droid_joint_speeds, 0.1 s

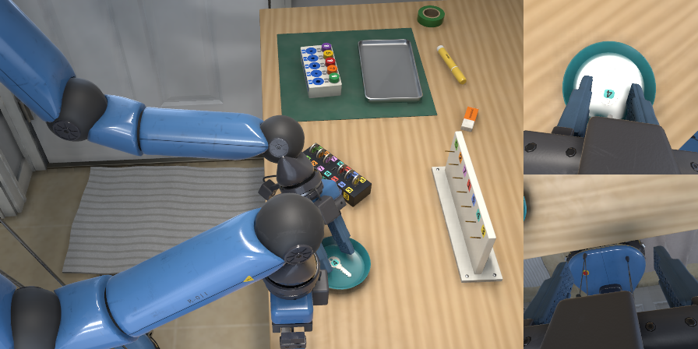R joints -12 23 91 0 -113 12, 550 -117 134, 0 0 -100, 0 -100 0, 94. L joints -7 19 69 26 -63 -49, 631 63 26, 37 -44 -82, -76 -65 0, 42. Torso joints 742. Camera 535 -515 905, -2 66 -75, 100 -2 -4

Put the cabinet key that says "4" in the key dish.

[0.00, 0.00, 0.00, 0.00, 0.00, 0.00, 0.00, 0.01, -0.05, 0.28, -0.04, -0.20, 0.10, 0.56, 0.000]
